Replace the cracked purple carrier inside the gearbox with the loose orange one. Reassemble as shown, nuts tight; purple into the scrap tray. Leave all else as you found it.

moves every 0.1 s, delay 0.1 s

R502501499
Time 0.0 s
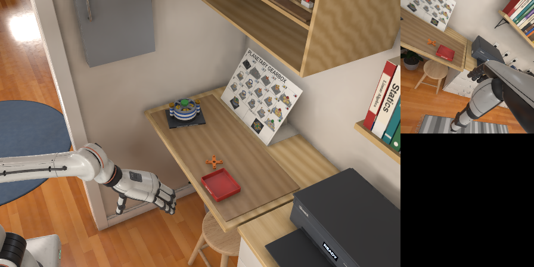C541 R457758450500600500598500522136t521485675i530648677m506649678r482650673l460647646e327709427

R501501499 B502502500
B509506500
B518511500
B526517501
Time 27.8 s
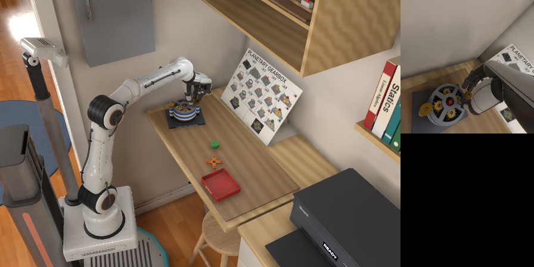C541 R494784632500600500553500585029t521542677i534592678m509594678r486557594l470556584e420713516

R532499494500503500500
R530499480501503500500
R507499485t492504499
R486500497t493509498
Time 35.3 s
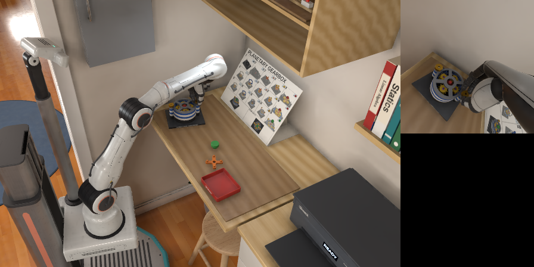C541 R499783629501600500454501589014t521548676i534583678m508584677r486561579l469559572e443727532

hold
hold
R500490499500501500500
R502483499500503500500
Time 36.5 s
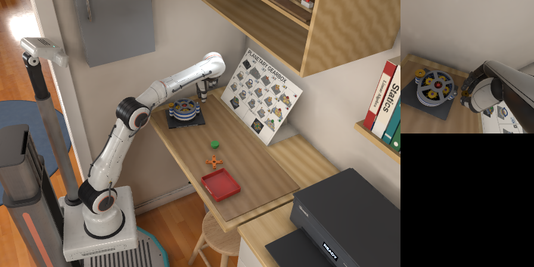C541 R506781631499600499489501599014t520548676i534583678m508584677r486561579l469559572e440724529

R510515503500517499500
R510515503500517498500
R509515503501517498500
R509514502501517498500
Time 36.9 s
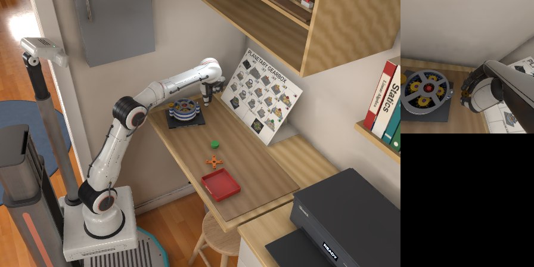C541 R511788633499600499516501599014t520548676i534583678m508584677r486561579l469559572e438722528

R510515502500517498500
R510515503500516499500
R508518503501515499500
R507520501500513498500
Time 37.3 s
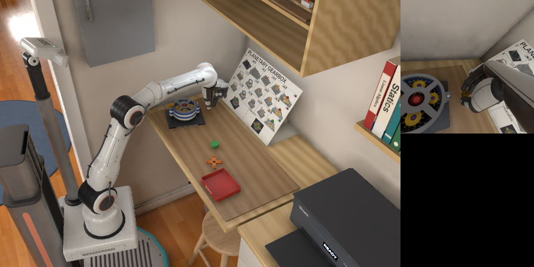C541 R516795634499600499541501591014t520548676i534583678m508584677r486561579l469559572e436722528

R504519500500507498500
R501516500500502499500
R499509499
hold
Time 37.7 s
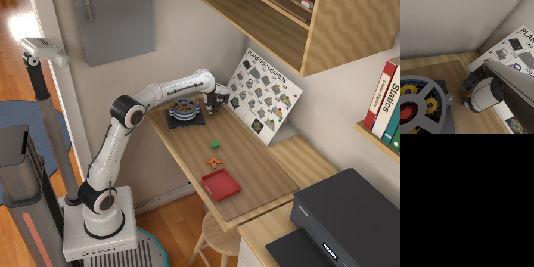C541 R518804635500600499552501586014t520548676i534583678m508584677r486561579l469559572e436722530

hold
hold
R499500499t500508498i499496499m500497499
Rt501500500i500499500m500499500
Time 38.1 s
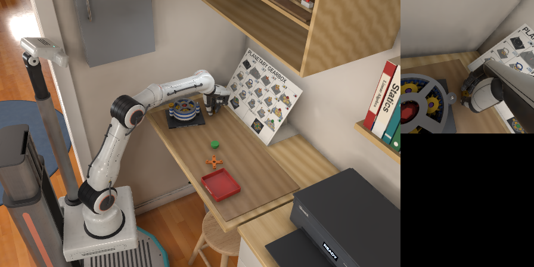C541 R518804635500600499552501586014t520548676i534583678m508585677r486561579l469559572e436722530

Rt500499500i500501500m500501500
Rt500498500i500502500m500501500
Rt500498500i500503500m500502500
Rt500497500i500503500m500503500
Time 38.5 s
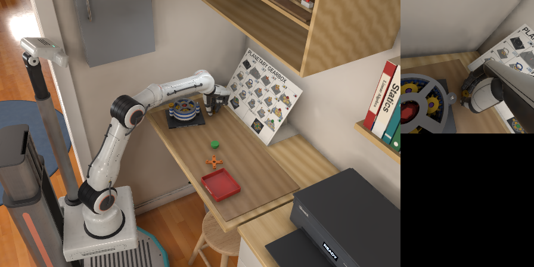C541 R518804635500600499552501586018t520547676i534585678m508586678r486561579l469559572e436722530

Rt500492500i500509500m500508500r500498505l500500503
Rt501491500i500510500m501508500l500498505
Rt501491500i500509500m501504500r500497510l501497509
R500499499i500506500m501500500
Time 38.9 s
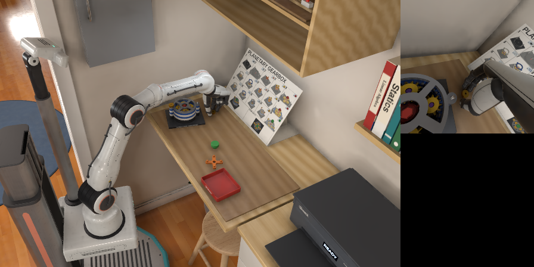C541 R518804635500600499552501586032t521540676i534593678m509594678r486559584l469558576e436722530

Rt501499500i500503500m500499500r500499508l501499507
Rt501510499i499496500m500497499r500500503l501500502
R499493499t502521496i499490498m499493497r500500498l501500498
R499483499t503532491i498484496m499487495r500500496
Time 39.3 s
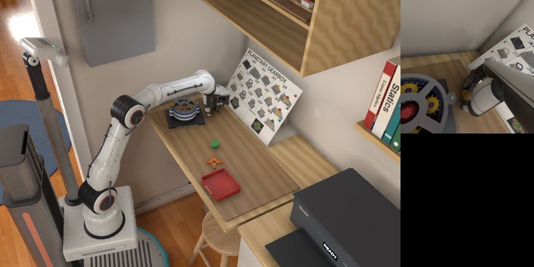C541 R518804635500600499552501586029t522543676i533594678m509592677r486558592l470556583e436722530

R494470498i499487497r500500496l501501496
R487460496t498483504i501507502m501506503r500500503l500500503
R478455494501501500500m501511505r500500503l500500503
R470456492
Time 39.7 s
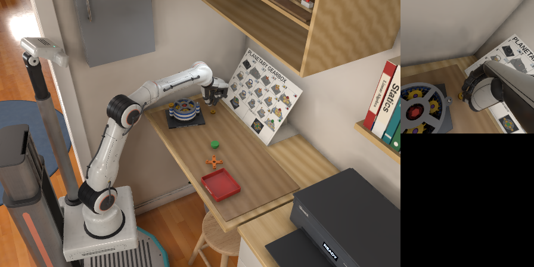C541 R514791634501600500552500586010t523555673i533587676m509587676r486557590l470556582e433720527

R461466489500501501500r500500503l500500502
R453480488499502501500
R448491488
R446494488499501501500
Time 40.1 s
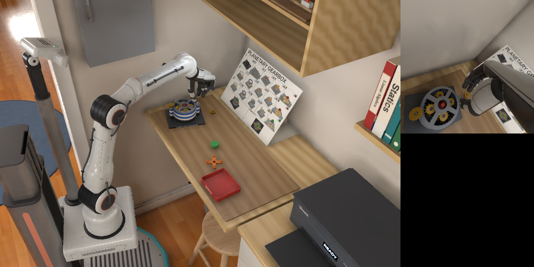C541 R496779630500600500554499584031t521540676i533593678m509593678r486557594l470556584e422713518

R446495487499502501500
R446496487499502501500
R454498489499505501500
R470500492499511501500
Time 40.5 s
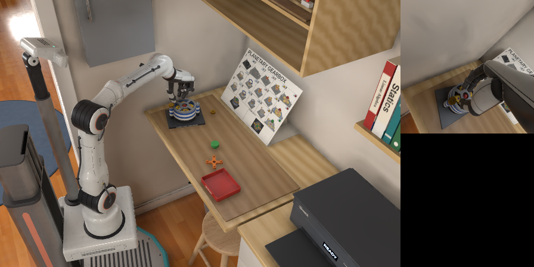C541 R473777625501600500557499582031t521540676i533593678m509593678r486557594l470556585e409709505

R485502496499514501500
R494502499499515501500
R498503499500515501500
R500503499500515501500
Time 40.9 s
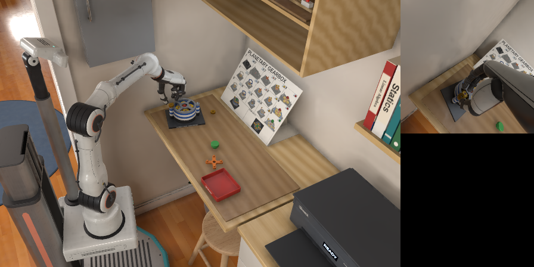C541 R467778623500600500574500568031t521540676i533593678m509593678r486557594l470556585e406708501

R500503499499515500500
R500503500499514500500
R500502500499512500500
R500502499499509500500
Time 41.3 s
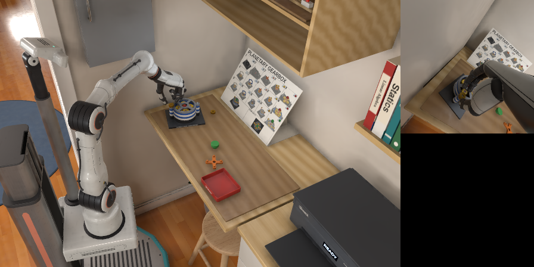C541 R467779623500600500588500548031t521540676i533593678m509593678r486557594l470556585e407709505

R499501499500506500500
R500500499
hold
hold
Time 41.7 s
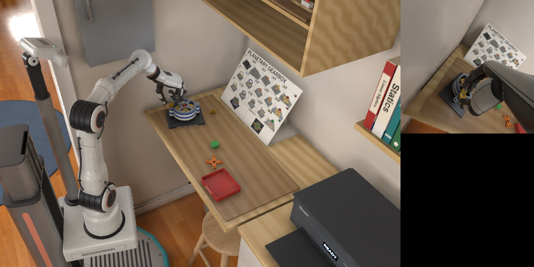C541 R467780623500600500590500543031t521540676i533593678m509593678r486557594l470556585e407709506

hold
R501500499
R502501499499500500500
R501505498
R500508499
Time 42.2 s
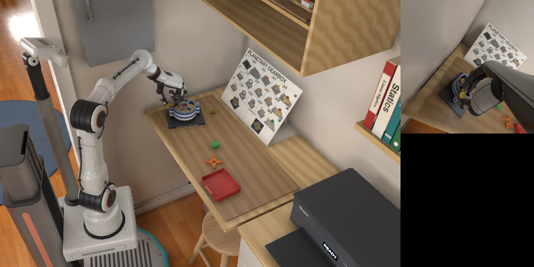C541 R468780623500600499590501543031t521540676i533593678m509593678r486557594l470556585e407709507

R500508499
R500507499
hold
hold
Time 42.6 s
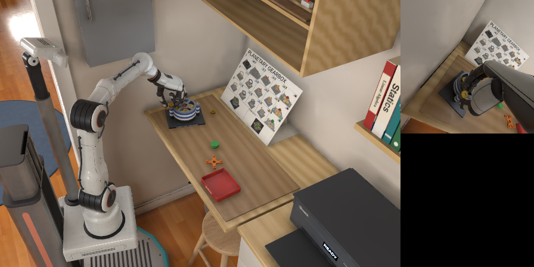C541 R468784623500600499590501543031t521540676i533593678m509593678r486557594l470556585e407709507

R500499499
hold
Rt500502501i500499501m500497500
Rt500504501i500497501m500495500
Rt500504500i500496500m500494500
Rt500506500i500494500m500494500
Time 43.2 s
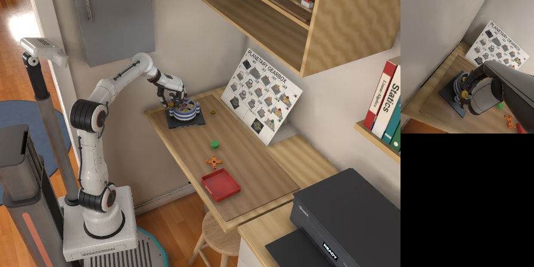C541 R468784623500600499590501543028t521542677i533592678m509590678r486557594l470556585e407709507

Rt500506500i500494500m500494500
Rt500505500i500495500m500494500
Rt500499499i500494499m500499499
Rt500506498i500497499m500497498r500500499
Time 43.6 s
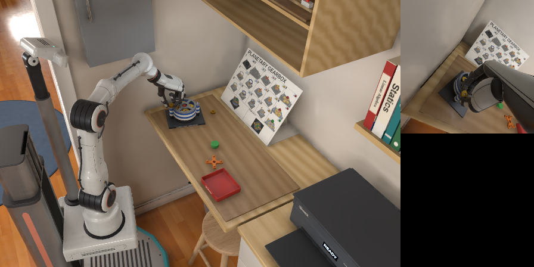C541 R468784623500600499590500543017t521546678i534585679m509584679r486557594l470556585e407709507

Rt501514496i499495498m499494497r500500496l500500497
Rt501517496i499494498m499493497l501500496
R500499499500497500500r500500496l501501496
R500499499500486500500r500500496l501501496
R500499499501475500500t502515496i498494498m500493497r500500496
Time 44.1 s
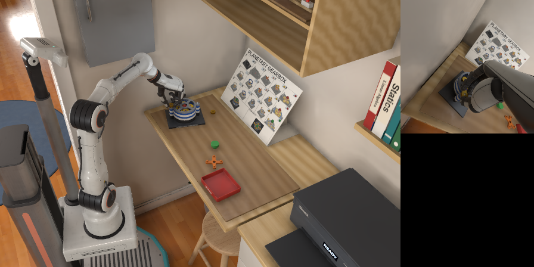C541 R468784623500600499590501545015t521547677i534584678m508584678r486557590l470556581e407709507

R500499499501471500500t501517495i498493498m500492497r500501496l500501497
R501499499501472500500t501518494i498492497m500491496r500501496l500501497
R501499499501473500500t501519494r499501496l500501497
R501499499501474500500t500519494r499501496l500501497
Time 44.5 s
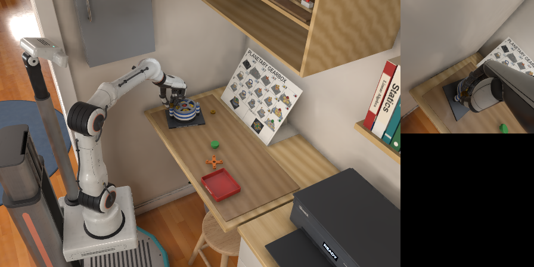C541 R468784623500600498565501576014t522548677i534584678m508583678r486558585l470558577e407709502

R501499499501474500500r499501497l500501497
R501499499501474500500
R501499499501474501500r500502498l500501498
R501499499501474501500
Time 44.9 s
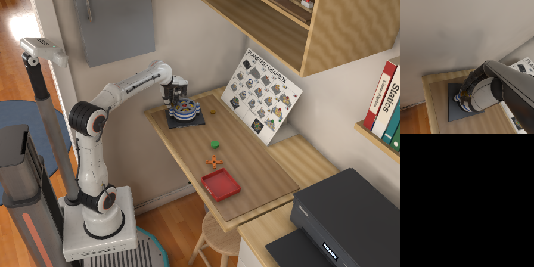C541 R468784623501600498530501595013t523548677i534584678m508583678r486559581l469559573e408709503

R501500499501473501500
R500500499501470501500
R500500500500468501500
R500500500500465501500
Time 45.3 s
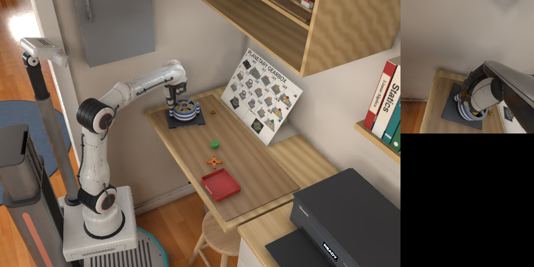C541 R468784623501600499487501599013t523549677i534584678m508583678r486560580l469560572e414710509

R500500499500461501500t498519494m500492497r500501499
R500500499500470502500
R500500500500487502500
hold
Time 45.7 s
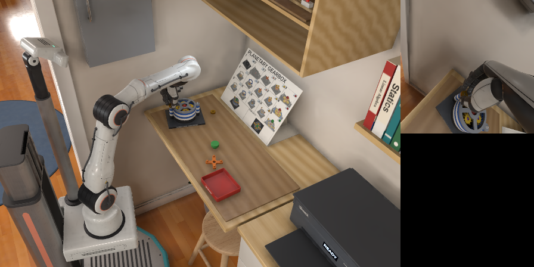C541 R468784623501600500441500581013t522549677i534584678m508583678r486561579l469560572e425715520

hold
Rt499513496i499494498m500494497
Rt500504499i500498499m500498499
Rt500499500i500501500m500501500
Rt500499500i500502500m500501500
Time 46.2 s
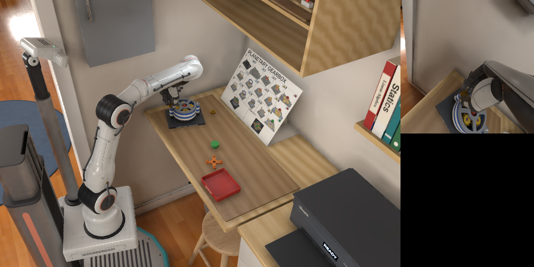C541 R468784623500600500439500579015t523547677i534584678m509583678r486561579l469560572e426715521

Rt500499500i500502500m500502500
Rt500498500i500503500m500503500
Rt499494500i500506500m500508500r500499502l500499502
Rr500498506l501498505
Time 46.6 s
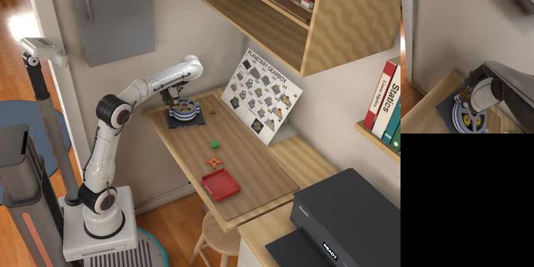C541 R468784623500600500439500579021t523545677i534587678m509586678r486561579l469560572e426715521

Rr500498505l502495506
Rt499500499m500501500r500498509l501499506
R497499498t500501500r500499506l500499503
R485498497500501500500r499500505l500500502
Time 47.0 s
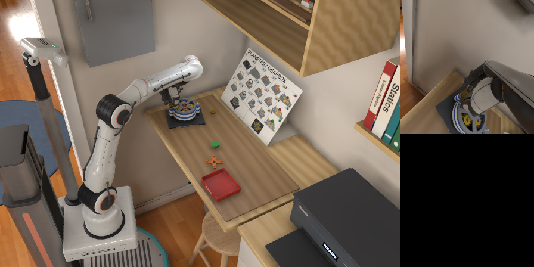C541 R468784623500600500439500579030t521541676i534592678m509592678r486558588l470556579e426715521

R480498499500503500500r500500503l500500502
R503497511500504499500r500500503l501500502
R530499519500504500500l501500502
R534500503500504500500t495502499r500499502l500500502
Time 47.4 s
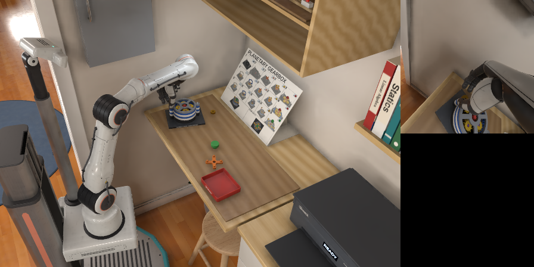C541 R466783626501600499443501582034t527536678i534592678m509592678r486558592l469556581e424715520

R518501482501504500500t495505498l500500502
R488497470501504499500t499501499l500500502
R466498475500504499500
R468499495500503499500i499491499l501499501
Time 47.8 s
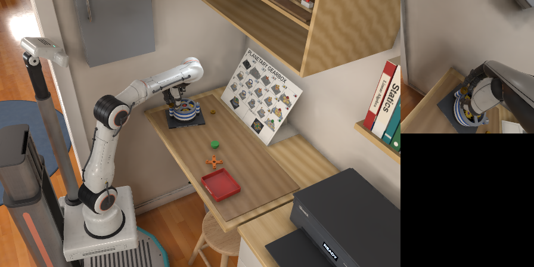C541 R469783620500600500448500586033t521541676i535596679m508596679r486557594l469556584e424714518

R483501516499503500500i499498500m501493498
R513500526499504501500
R534500520500504501500t500500501
R534500499501504500500
